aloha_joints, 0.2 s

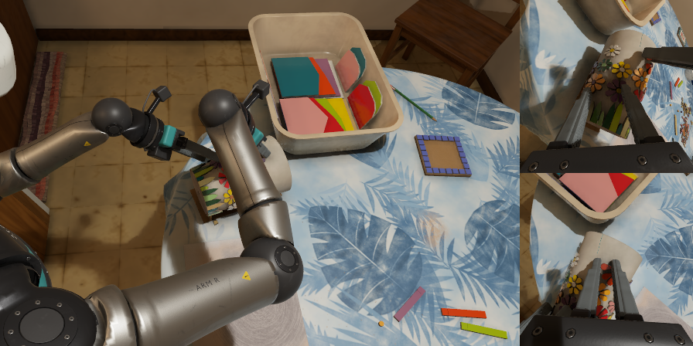R joints 63 26 -71 92 -143 88 64, 535 -92 152, 49 -12 -86, -12 -99 8, 16. L joints 15 13 -25 110 -151 68 47, 465 -7 118, 56 -52 -65, 5 -76 64, 45. Torso joints 233. Camera 55 -347 886, 49 25 -83, 60 -79 11
[0.259, 0.233, -0.442, 1.914, -2.629, 1.183, 0.825, 0.56, 1.106, 0.459, -1.231, 1.610, -2.492, 1.545, 1.123, 0.20, 0.233]

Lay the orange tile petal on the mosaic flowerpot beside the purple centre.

[0.262, 0.230, -0.445, 1.906, -2.633, 1.184, 0.825, 0.56, 1.101, 0.460, -1.234, 1.603, -2.496, 1.534, 1.121, 0.15, 0.233]
